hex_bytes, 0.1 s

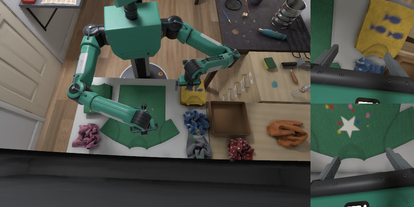R -67 836 173, 0 100 0, 99 0 14, 110. L 181 825 430, 1 100 1, 100 -1 6, 110. Base. Camera 970, -1 93 37, 100 1 0

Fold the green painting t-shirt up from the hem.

8058037FC8008008000008017E280080080080000080681C800
